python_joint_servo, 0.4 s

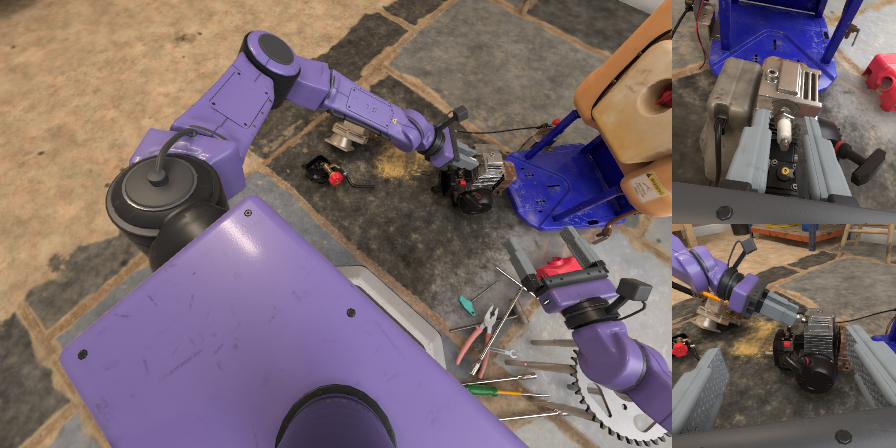R joints 112 62 30 126 107 -34 -18, 478 -114 305, 60 77 -20, 80 -59 11, 94. L joints 78 38 64 79 -129 7 -148, 648 90 184, 58 -66 -47, -74 -68 4, 24. Torso joints 116. Camera 92 40 807, 28 26 -92, 69 -73 0
right.servo_j([1.956, 1.075, 0.515, 2.198, 1.871, -0.592, -0.315])
right.gripper.move(0.094)
left.servo_j([1.369, 0.656, 1.125, 1.377, -2.256, 0.128, -2.577])
left.gripper.move(0.024)
torso.move(0.116)

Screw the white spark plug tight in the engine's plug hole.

left.servo_j([1.392, 0.646, 1.088, 1.379, -2.116, 0.144, -2.394])
